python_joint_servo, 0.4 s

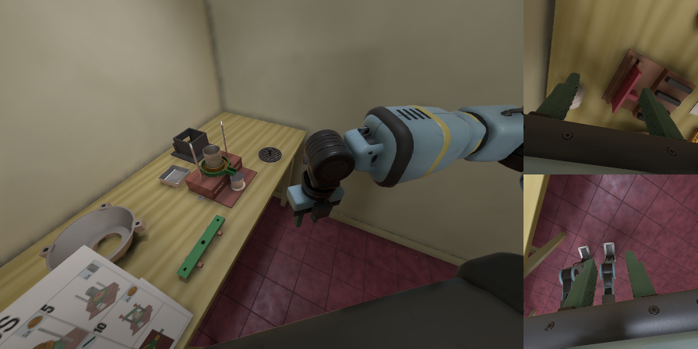R joints 127 45 -106 127 92 -79 -104, 395 -177 170, 1 0 -100, 7 -100 0, 36. L joints 119 101 -95 82 -90 88 -52, 309 712 171, 0 0 -100, -54 -84 0, 74. Torso joints 419. Base. Head -12 45. Camera 187 -17 569, 69 -15 -71, -21 -98 0
right.servo_j([2.221, 0.791, -1.850, 2.209, 1.604, -1.382, -1.820])
right.gripper.move(0.036)
left.servo_j([2.074, 1.757, -1.655, 1.428, -1.577, 1.545, -0.902])
left.gripper.move(0.074)
torso.move(0.419)
base.move(0.000, 0.000, 0.000)
head.move(-0.209, 0.784)

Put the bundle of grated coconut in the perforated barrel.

right.servo_j([2.219, 0.791, -1.851, 2.209, 1.603, -1.381, -1.820])
left.servo_j([2.047, 1.769, -1.629, 1.359, -1.569, 1.543, -0.246])
left.gripper.move(0.077)
head.move(-0.206, 0.784)
